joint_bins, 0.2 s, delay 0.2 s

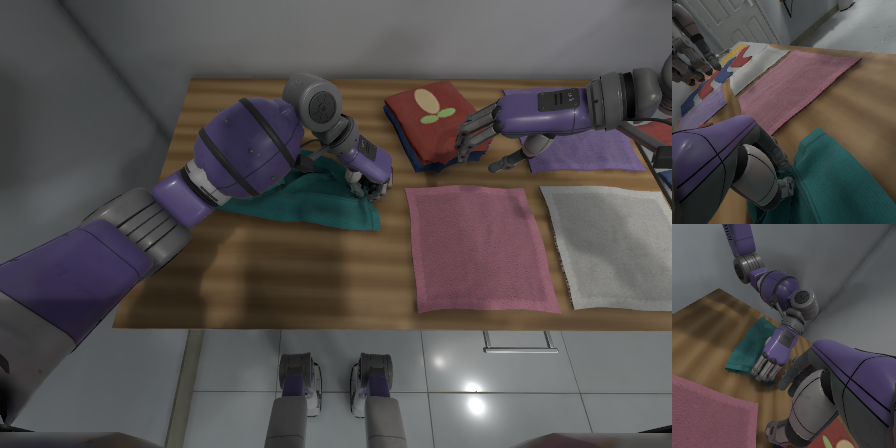R joints 89 79 -75 111 124 -48 -64, 428 -232 903, 6 20 -98, 27 94 20, 40, tips 15 19 124, 21 74 125, 4 74 125, -13 75 122. L joints 68 15 -54 88 66 -78 -48, 441 -56 778, 1 5 -100, 17 98 5, 4, tips 17 -42 121, 21 -61 125, 4 -61 124, -12 -59 122. Torso joints 406. Base. Head 0 66. Camera 154 0 1262, 41 0 -91, 0 -100 0

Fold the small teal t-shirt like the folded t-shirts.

128 128 128 128 128 128 128 107 128 128 128 128 128 128 128 128 128 128 128 128 128 129 128 128 129 128 127 0 129 125 127 128 130 127 128 129 127 128 129 127 128 128 128 128 128 128
